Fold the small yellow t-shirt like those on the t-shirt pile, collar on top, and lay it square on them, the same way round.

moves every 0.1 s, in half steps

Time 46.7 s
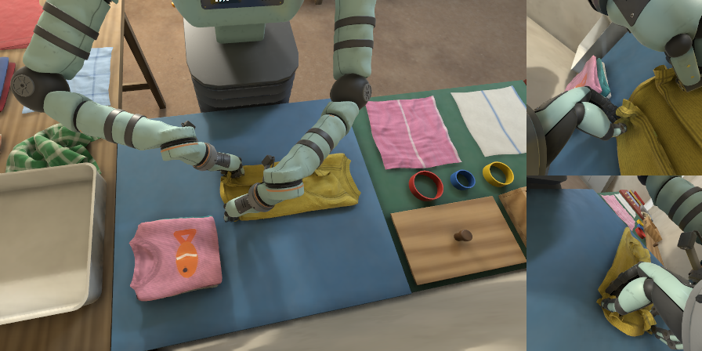C567 R488668320500600500600500499007t513527605i518547605m504546605e396612340 L494667292499600500594500535007t512473605i518452606m503453606e560624356

Rt500507500i500495500m500496501 Lt500496500i500507499m500506499
Rt500506500i500495500 Lt500493499i500509497m500507499
Rt500503499i500494499m500501500 Lt500492499i500504499m500507499
Rt500502499i500493498 Lt501493498i499506498m501503498
Rt500510497i499495498m500498499 Lt501485495i499511496m501506496
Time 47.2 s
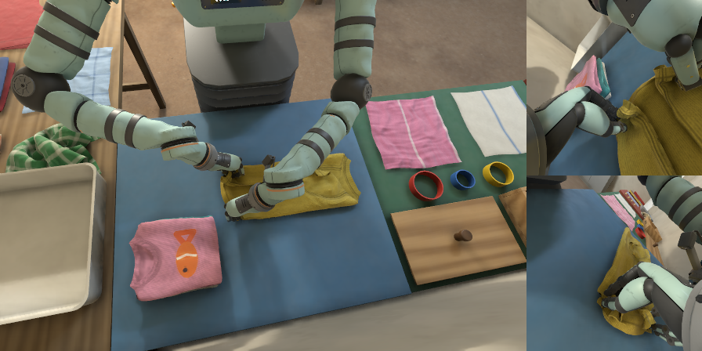C567 R488668320500600500600500499003t513528605i518542605m504545604e396612340 L494667292500600500594500535004t513472605i518455606m503456607e560624356

Rt501517495i499492497m500495499 Lt502477491i498516493m501509495
Rt502524491i498489495m500493498 Lt502476491i498517493
Rt502524491i498488494m500493497
hold
hold
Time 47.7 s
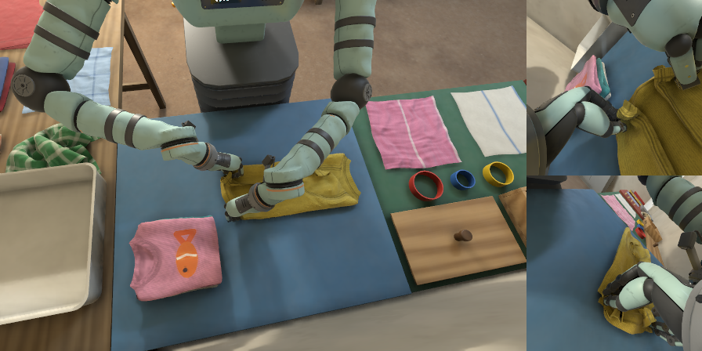C567 R488668320500600500600500499000t511533605i521540604m503543604e396612340 L494667292500600500594500535002t513472605i518457606m502457607e560624356

Ri496490495
Ri495492496
R502498500 L504498502
R504482500 L506482502
R508464502i497490496 L510466502
R512456505i498490495 L510458502m502509495
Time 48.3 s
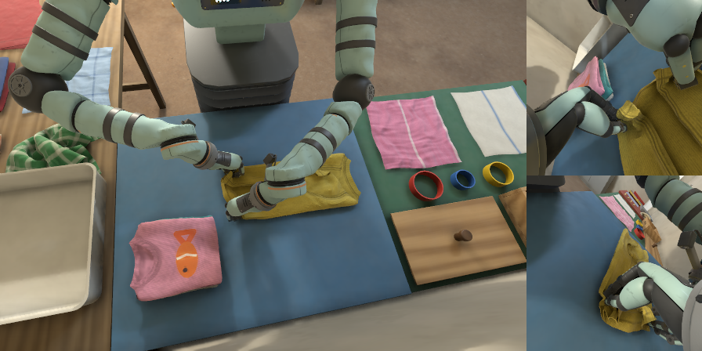C567 R488664320500600501600500499000t510534604i517541605m503544605e396610339 L495664292500600501594500535002t512472605i518457606m502457606e562624355

R514458507500498502500i499489495 L512460505500500502500
R516462507 L514464507
R516464505500500502500 L516466505500502502500
R518464503 L518468503500502502500
R520466505500500502500 L518468505500502504500
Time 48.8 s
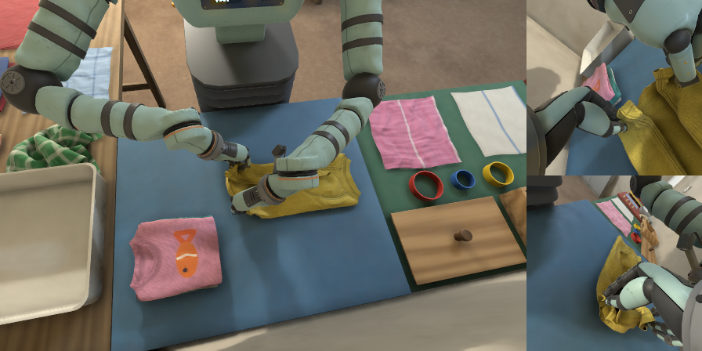C567 R492654321499600500600501499000t510534604i518540605m503545605e399605334 L498655292498600500594502534002t513472606i518458606m505457607e567621354

R522468505500500504500 L520470505
R524470505 L522472505500500502500
R526472507498498502500 L524472505498500504500
R526472507498498504500 L524472507498502504500
R528474507 L526474507500502504500
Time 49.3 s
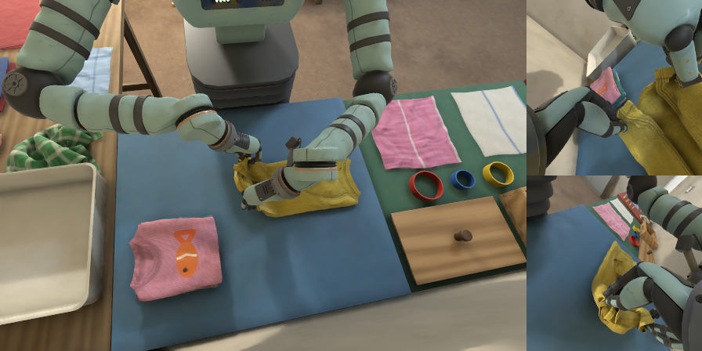C567 R499647322496600499600504500000t510534604i518539604m503545605e405601329 L504648293495600499594505533002t513472606i518458606m505457607e573620355

R530474507500500504500 L526476505
R530476505500500504500 L528478505500502504500
R532478508500500504500 L530478505500502504500
R532478508498500504500 L530480507500502504500
R534480508498500504500 L530482507500502506500
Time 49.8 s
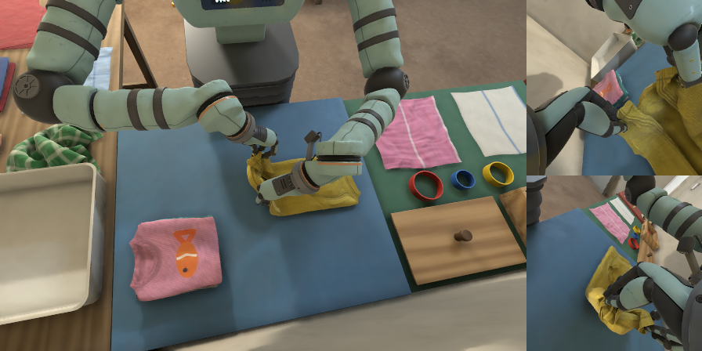C567 R507641323492600499600508500000t510534604i518539604m503545605e415597324 L512642294492600499594508532002t513472606i518458606m505457607e580618357

R534482508500500504500 L530482507
R534482508500500504500 L532484506498500504500
R534484508498500504500 L532486508498502506500
R536486508498498506500 L534486508500502506500
R536488508 L534488508500502504500
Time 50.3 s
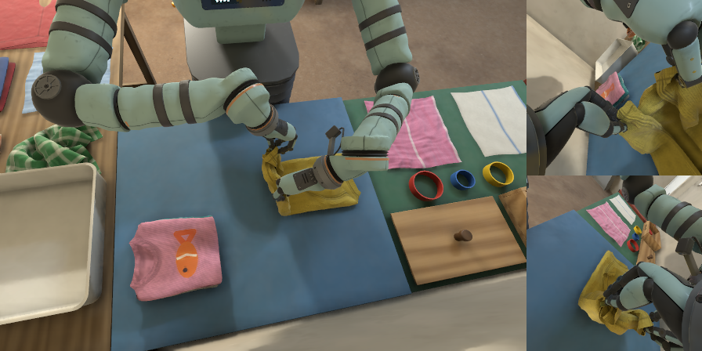C567 R516637325487599498599513501000t510534604i518539604m503545605e426592320 L520639296486599498594513531002t513472606i518458606m505457607e586618361

R538490508500500504500 L534490506500502504500
R536492508500500506500 L534490506500502506500e513506513
R532492508498500504500 L530492507
R518494505498500502500 L516494505498500502500
L504496502
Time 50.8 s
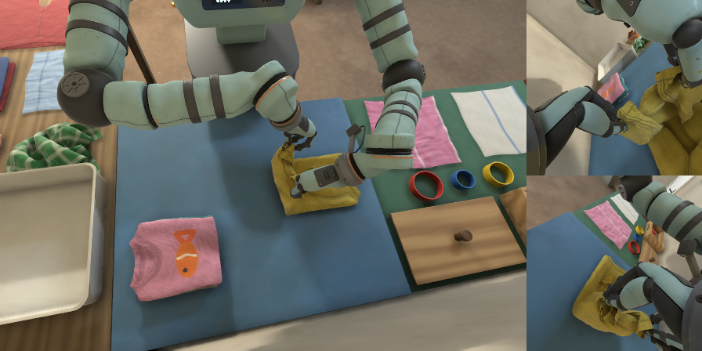C567 R525635326483598497599517501000t510534604i518539604m503545605e437590319 L529637297483598497594517529002t513472606i518458606m505457607e591619364

L498498502500500500500
hold
hold
hold
hold
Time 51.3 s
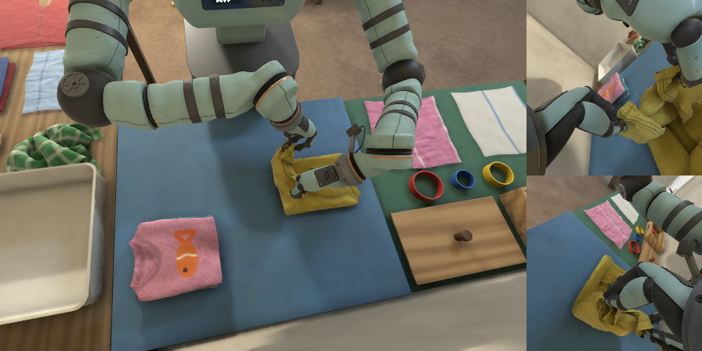C567 R525635326483598497599517501000t510534604i518539604m503545605e437590319 L529637297483598497594517530002t513472605i518458606m505457607e591619364

R496496502 L498498502
L496498502
hold
L498496502
hold
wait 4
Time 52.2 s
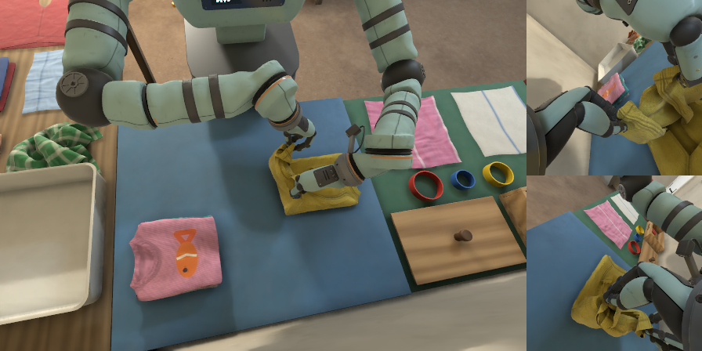C567 R525635326483598497599517501000t510536604i518536603m503545605e436590319 L528637297483598497594517530002t513472605i518458606m505457607e590619364

R516498505500500502500 L514496505500502502500
R532496508500500504500 L528496507500502504500
R538496510500500506500 L536496508498502506500
R538500510500500506500 L534498508498502506500
R536502508498498504500 L534500508500500504500
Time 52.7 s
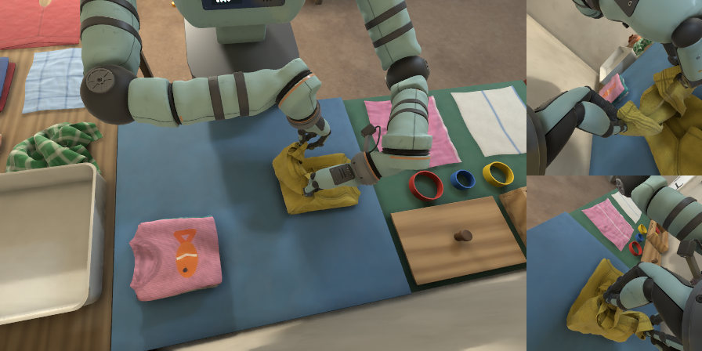C567 R533636327478598497598522501000t510536604i518536603m503545605e446588319 L536637298478598497594522528002t513472605i518458606m505457607e594619367

R534502508498498504500 L530502505500500504500
R532502508498500504500 L530504505500502506500
R532504508498500504500 L530504507498502504500
R532508508500500504500 L530506507498502504500
R532510508500500504500 L528508505500502504500
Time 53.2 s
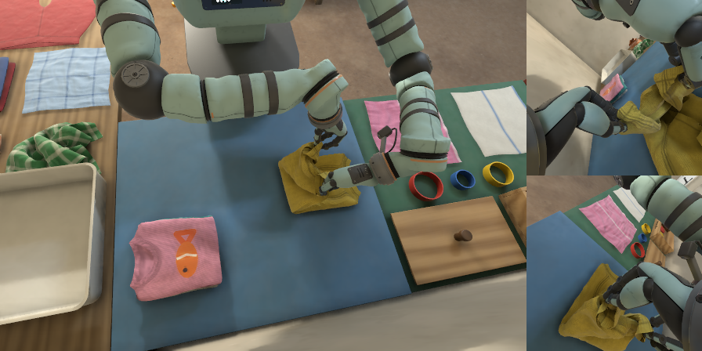C567 R543638329474596496596526501000t510536604i518536603m503545605e458587322 L545639299474596496593526527002t513472605i518458606m505457607e598620372

R530510507 L528510505500502504500
R528512507498500502500 L526510505498500504500
R526514507498500504500 L524512505498500504500
R526514507 L524512507
R526516505500500502500 L524516507500502502500
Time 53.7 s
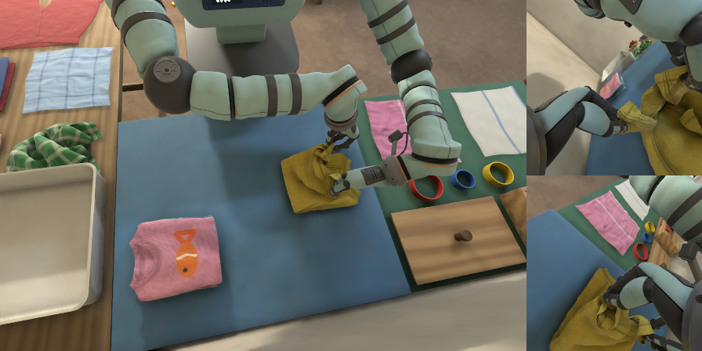C567 R551643330471595496596529501000t510536604i518536603m503545605e468589326 L552643300471595495592530526002t513472605i518458606m505457607e600622376

R524518505500498504500 L522516505500502504500
R522520507 L520518505
R520520507498500502500 L518520505498500502500
R518522505 L516520505498500502500
R516524505498500502500 L514520505500502502500
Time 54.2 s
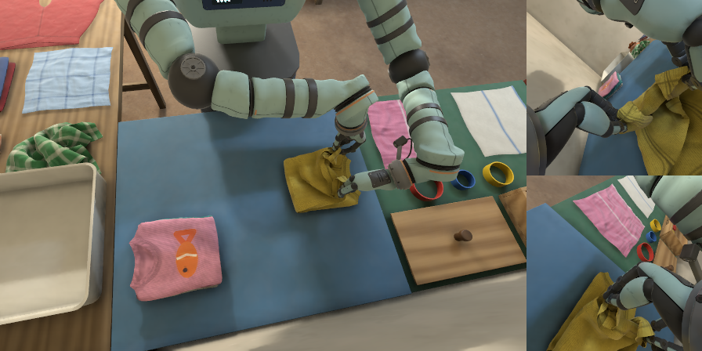C567 R557649331468594495595532502000t510536604i518536603m503545605e476592331 L558650301467594495591533524002t513472605i518458606m505457607e600624378

R514526505e527500517 L514524505500502502500
R514528505e525492515 L512526503
R512528505500500500500e525496517 L512526503
R510530504e525500519 L510528504
R508534502e523506519 L506532504498500500500
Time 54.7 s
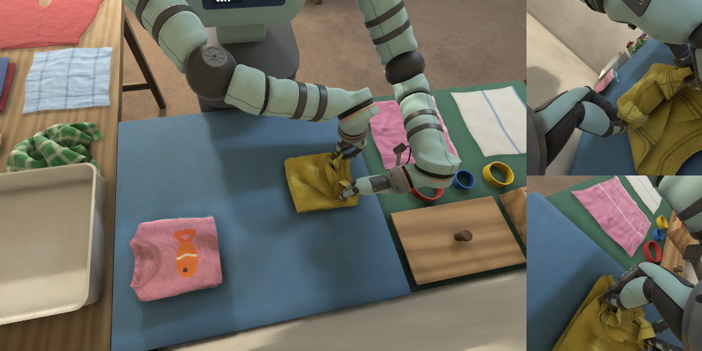C567 R561658332466594495594534502000t510536604i518536603m503545605e482591336 L562658302466594495591534524002t513472605i518458606m505457607e598626379

R506536502498500500500e519514519 L504532502
R502522502 L504520502500500500500
hold
L498496502
hold
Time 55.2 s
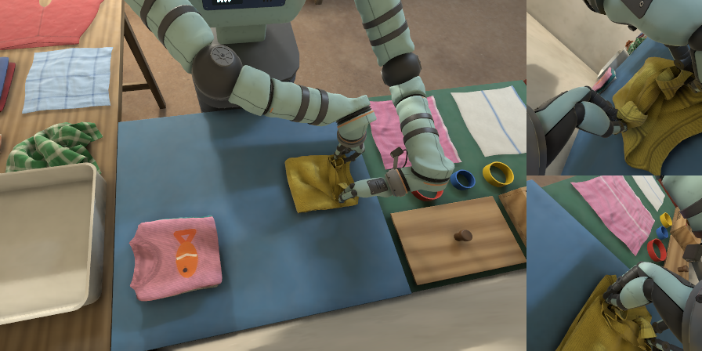C567 R562663332466594494594534501000t510536604i518536603m503545605e485593338 L562662302466594495591534524002t513472605i518458606m505457607e597627379

hold
hold
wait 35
R498498504502500494500t504515493i499495497m501493497 L498498500500500494500t502477491i498513494m499508495
R500500506503500486500t503504497i500504500m501501499 L500500500503500486500t501488495i499503498m499500497
R500502508503500484500t503488501i500518503m501511500 L502500500503500484500t500503498i499487501m499490498
